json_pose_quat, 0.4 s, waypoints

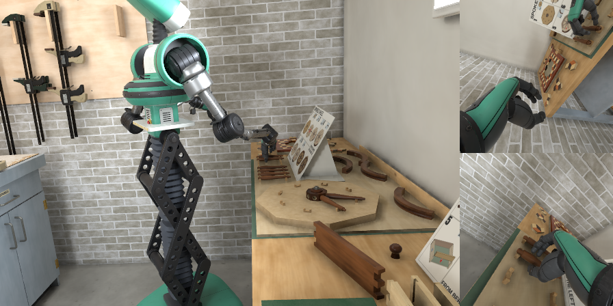R 494 43 881, 13 24 -96, 47 84 28, 26, tips 15 26 124, 24 67 125, 6 67 125, -10 40 66, -21 39 60. L 397 360 1055, 48 32 -82, -80 55 -25, 26, tips 15 -26 124, 24 -67 126, 7 -68 125, -10 -41 66, -21 -39 59. Base. Camera -444 -1481 1344, 42 88 -23, 89 -45 -7
{"right": {"position": [0.494, 0.043, 0.881], "rotation": [0.034, 0.247, 0.959, 0.135], "gripper": 0.026, "thumb": [0.015, 0.026, 0.124], "index": [0.024, 0.067, 0.125], "middle": [0.006, 0.067, 0.125], "ring": [-0.010, 0.040, 0.066], "little": [-0.021, 0.039, 0.060]}, "left": {"position": [0.397, 0.360, 1.055], "rotation": [0.301, -0.474, 0.828, 0.020], "gripper": 0.026, "thumb": [0.015, -0.026, 0.124], "index": [0.024, -0.067, 0.126], "middle": [0.007, -0.068, 0.125], "ring": [-0.010, -0.041, 0.066], "little": [-0.021, -0.039, 0.059]}, "base": [0.000, 0.000, 0.000]}

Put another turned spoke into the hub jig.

{"right": {"position": [0.493, 0.043, 0.879], "rotation": [0.035, 0.247, 0.959, 0.135], "gripper": 0.017, "thumb": [0.015, 0.031, 0.124], "index": [0.024, 0.062, 0.125], "middle": [0.006, 0.063, 0.125], "little": [-0.022, 0.039, 0.060]}, "left": {"position": [0.397, 0.360, 1.056], "thumb": [0.015, -0.027, 0.124]}}
